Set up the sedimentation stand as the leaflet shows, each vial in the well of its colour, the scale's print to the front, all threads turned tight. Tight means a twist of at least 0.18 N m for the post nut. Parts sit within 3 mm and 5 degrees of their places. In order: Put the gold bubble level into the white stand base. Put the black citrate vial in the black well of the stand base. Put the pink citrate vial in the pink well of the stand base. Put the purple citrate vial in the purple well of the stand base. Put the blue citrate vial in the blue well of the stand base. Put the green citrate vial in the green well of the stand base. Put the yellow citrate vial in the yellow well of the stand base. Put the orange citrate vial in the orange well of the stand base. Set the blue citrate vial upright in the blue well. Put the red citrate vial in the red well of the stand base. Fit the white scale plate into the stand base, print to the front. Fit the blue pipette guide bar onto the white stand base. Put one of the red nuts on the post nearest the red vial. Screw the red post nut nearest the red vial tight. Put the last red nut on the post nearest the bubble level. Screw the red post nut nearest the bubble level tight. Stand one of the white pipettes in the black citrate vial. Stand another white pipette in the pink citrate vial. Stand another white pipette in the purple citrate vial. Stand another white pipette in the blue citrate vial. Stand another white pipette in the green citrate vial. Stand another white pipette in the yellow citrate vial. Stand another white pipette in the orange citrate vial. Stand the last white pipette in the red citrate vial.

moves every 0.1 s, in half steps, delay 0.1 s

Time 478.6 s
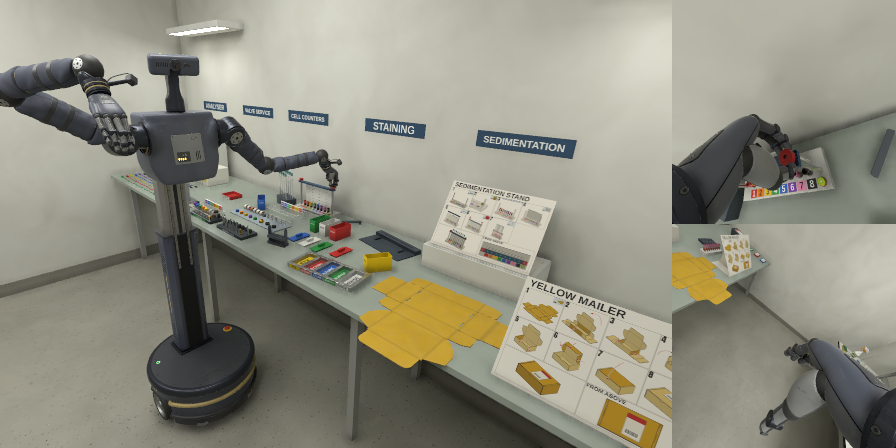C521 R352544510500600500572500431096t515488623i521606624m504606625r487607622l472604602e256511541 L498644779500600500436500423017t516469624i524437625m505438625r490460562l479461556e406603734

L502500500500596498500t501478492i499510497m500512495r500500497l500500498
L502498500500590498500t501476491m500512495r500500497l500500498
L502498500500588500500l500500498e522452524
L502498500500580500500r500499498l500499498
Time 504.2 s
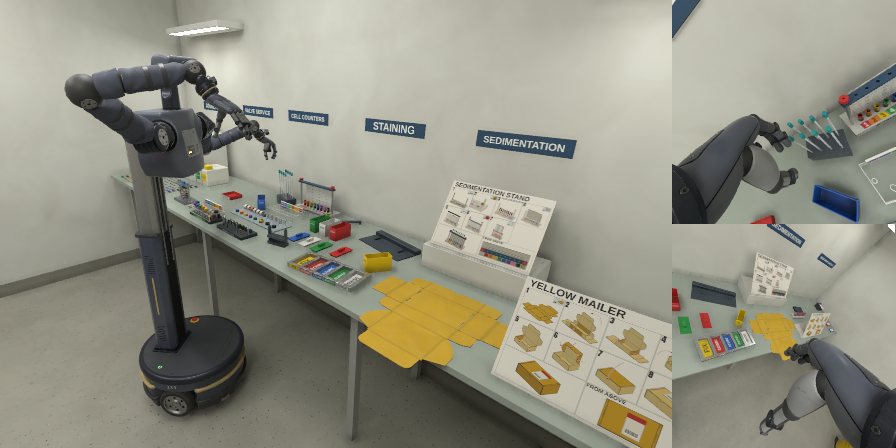C521 R413544570500600500600500491096t515488623i521606624m504606625r487607622l472604602e319511534 L399613831500600500435500424033t515477625i524430626m506429625r490460566l479461559e312591785

hold
hold
hold
L512506503t500495500i500505500m500504500
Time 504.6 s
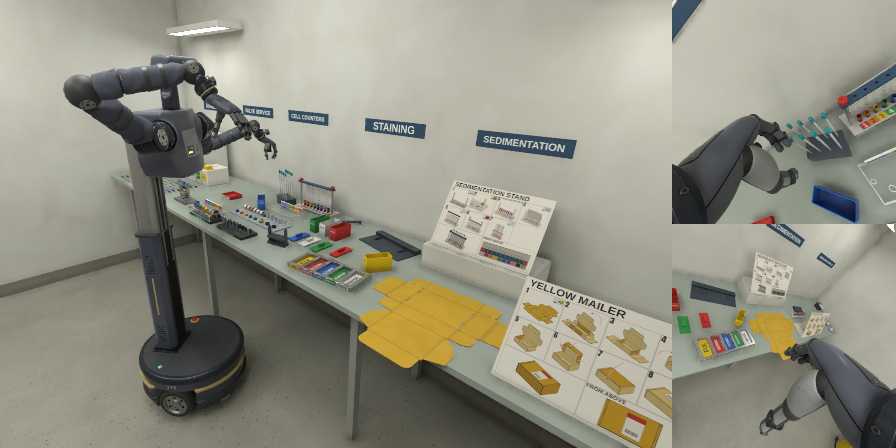C521 R413544569500600500600500491096t515488623i521606624m504606625r487607622l472604602e319511533 L400612831500600500435500424033t515477625i524430626m506429625r490460566l479461559e313591786

L528510504t500494499i500503499m500502499
L551520506t501485496i499507498m500507498r500499498l500500498
L569530508500498500500t500496499i499503499m500502499r500499500l501500500
L583534509t501489497i499506499m500506499r500499499l500500499
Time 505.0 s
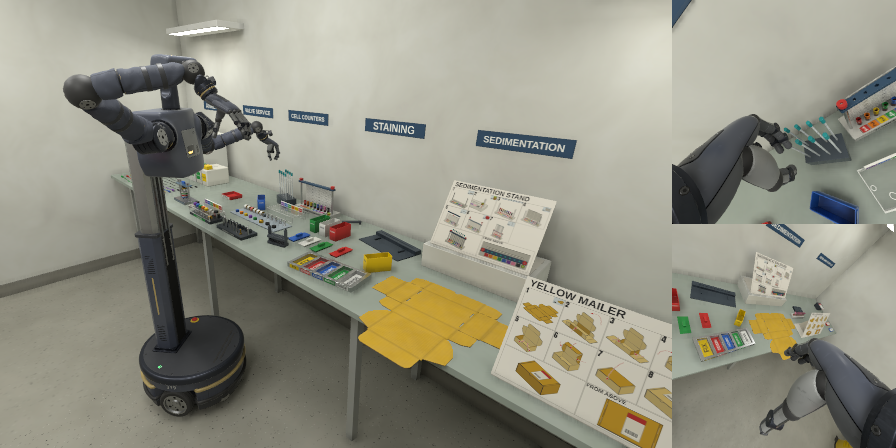C521 R413544569500600500600500491096t515488623i521606624m504606625r487607622l472604602e319511533 L408616832500600500435500424017t515467623i523436624m506435624r490460565l479461558e320589789

L589536507t499506502i501498501m500500501r500500501l500500501
L587540505t500497500i500501500m500502500r500500499l500500499e564458525
L579544503500498498500t499507502i501497501m500498501r500500501l500500501
L558540503t500505501i500498501r500500501
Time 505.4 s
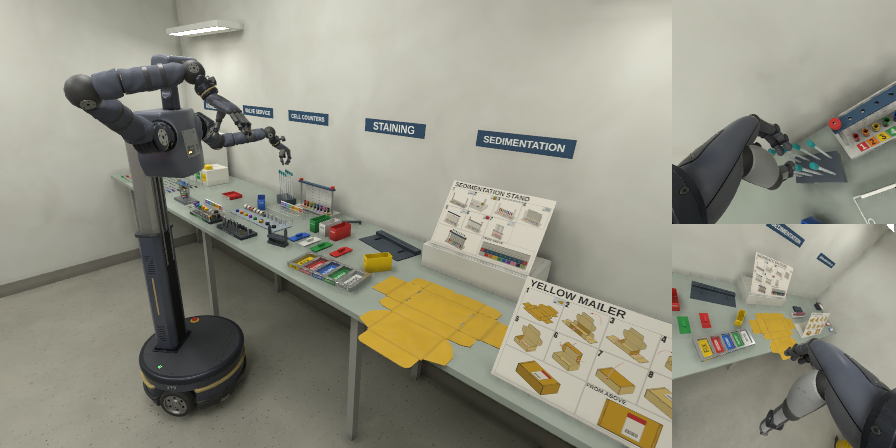C521 R413544569500600500600500491096t515488623i521606624m504606625r487607622l472604602e319511533 L426624833499600500435499424015t515466623i523437625m506437624r490460565l479461558e334580794

L538530503
L520518500
L506508499
hold
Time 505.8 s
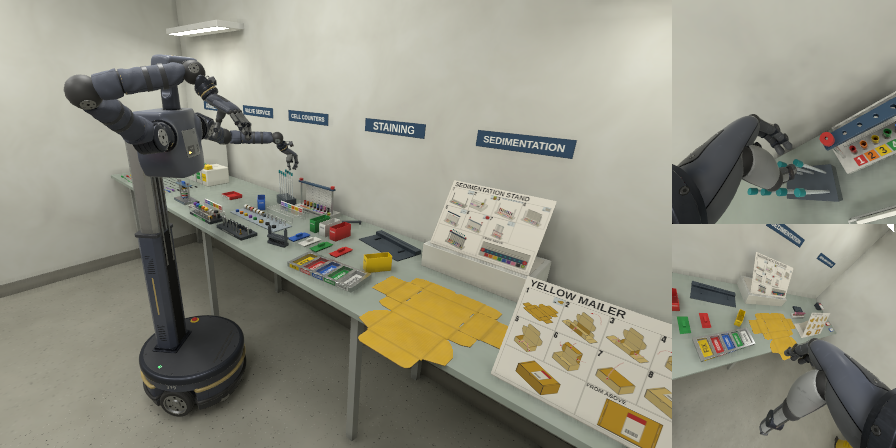C521 R413544569500600500600500491096t515488623i521606624m504606625r487607622l472604602e319511534 L433630834500600500436500423022t515472624i524434626m506435625r490460566l479461559e339577795

hold
hold
hold
hold
L498510498
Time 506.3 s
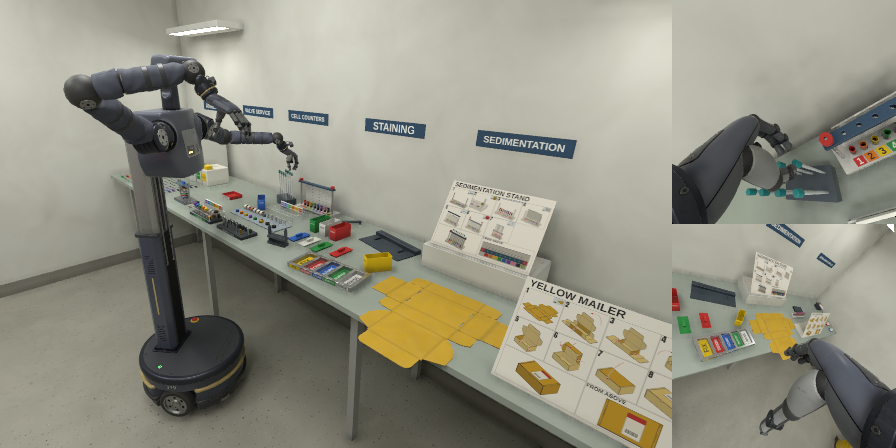C521 R413544569500600500600500491096t515488623i521606624m504606625r487607622l472604602e319511534 L433630834500600500436500423022t515472624i524434626m506435625r490460566l479461559e339578795

L496520498502500500500
L496528498
L498530498
L498530498
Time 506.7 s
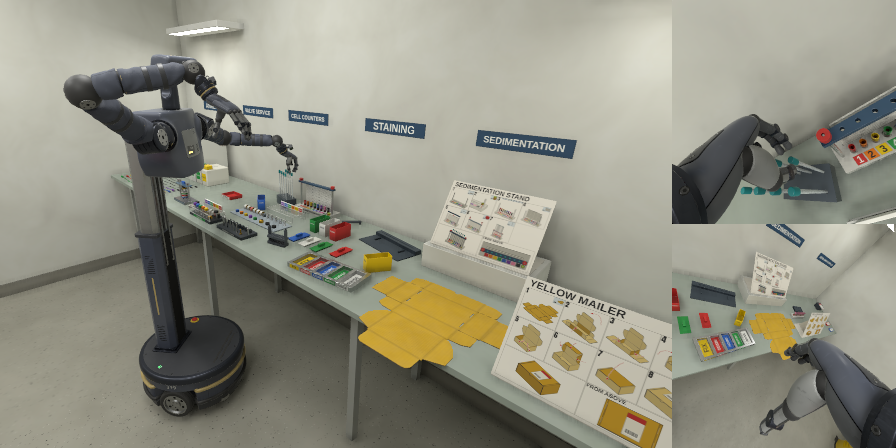C521 R413544569500600500600500491096t515488623i521606624m504606625r487607622l472604602e319511534 L432635833500600500436500423022t515472624i524434626m506435625r490460566l479461559e339580794

L500524500
hold
L500502500
hold
